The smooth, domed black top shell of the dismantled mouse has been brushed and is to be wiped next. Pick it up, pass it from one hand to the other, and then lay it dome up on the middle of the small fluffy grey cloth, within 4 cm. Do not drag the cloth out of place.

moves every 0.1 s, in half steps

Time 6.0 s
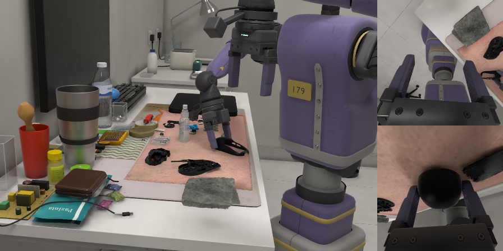C516 R530593536528592474568500573059e552516577 L529532427499600501441498580068e581493405

R471434462 L500524530512552515500
R458428439500504500500e455506496 L499530536513558519500
R447432422498506500500e428516489 L497534541513560520500
R444438411498506500500e404522478 L498536543511562523500
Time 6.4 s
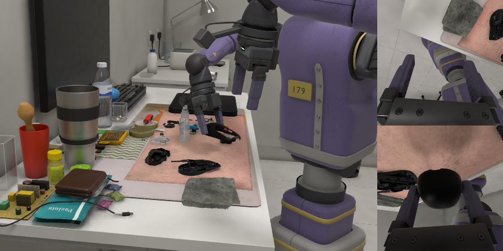C516 R520578524527592473570500571059e543516576 L528539435489598514483485597068e582500402

R447444404498506500500 L498536543507562525500
R452450397498506500500 L496534543508560527500
R457456391498506500500 L494532545506560529500
R469462385498506500500 L492530543504558532500e496534497
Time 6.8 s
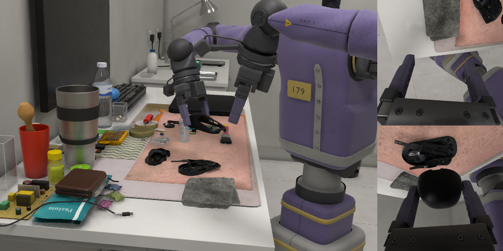C516 R509568502527592472573500568059e520518567 L526547445478594526532481593068e582508400

R478468382498508500500 L489528542502558534500e494532499
R493476384498508500500 L487524536500556534500e496528499
R506482390498506502500 L486518532498550533500e496528499
R513488418498504502500 L491510523499536526500
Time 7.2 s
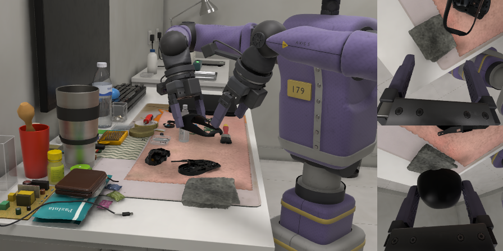C516 R507563478525592471576499565059e502518547 L522552453469587538570494571068e581514400

R515494448498504500500 L494504515500522516500
R511496474 L499500508499512508500
hold
hold
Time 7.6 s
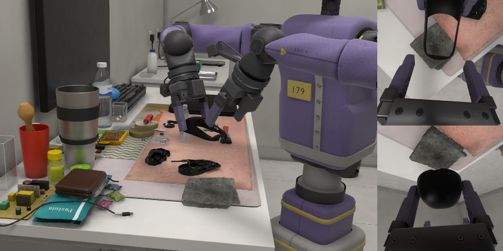C516 R508562471525592470577500563059e499518541 L521553455467585541578500563068e580516400

hold
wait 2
L504498499
L506498499
hold
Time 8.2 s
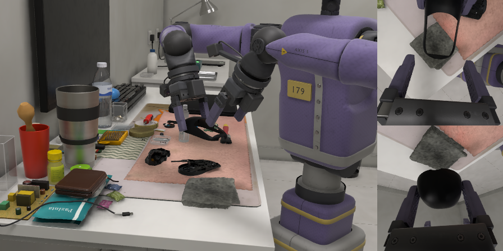C516 R508562471525592469577500563059e499518541 L522553455467585541578500563068e580516400

hold
hold
L495512507
L486524516
L485534520500502500500
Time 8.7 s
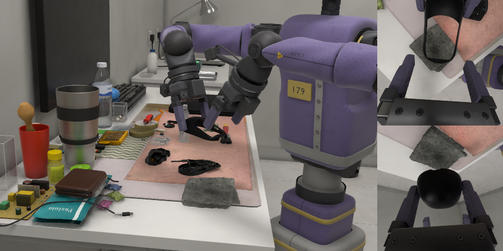C516 R508562471525592470577500563059e499518541 L520556456467585541578500563068e578518401

L486536520
L492528515
L495518509
hold
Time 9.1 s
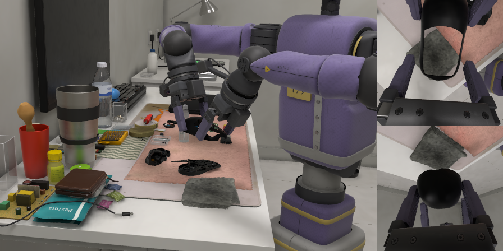C516 R508562471525592470577500563059e499518541 L517562459467585541578500562068e574521403

hold
hold
L504500499500500500497
hold
hold
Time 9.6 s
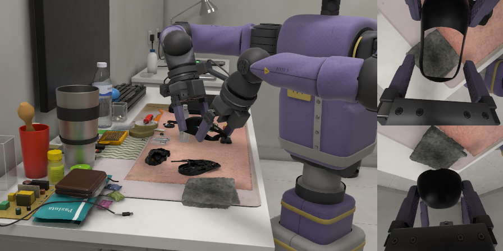C516 R508562471525592469577500563059e499518541 L517563460467585541578500562066e574522403

L502498500500500500497
hold
L504498499500500502497
hold
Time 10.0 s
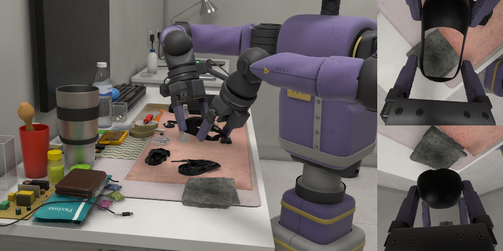C516 R508562471525592469577500563059e499518541 L517562459467585541578500562060e575522403

L502498502500500500497
L502498502
L502498500500500500497
hold
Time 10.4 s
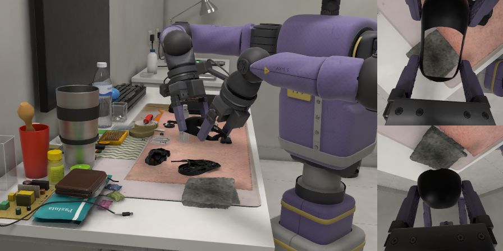C516 R508562471525592469578500563058e499518541 L517562460467585541578500562056e574522403

R504500499500500500497
R504498501500500500496
R504498501500500500508
L502500500500498500497
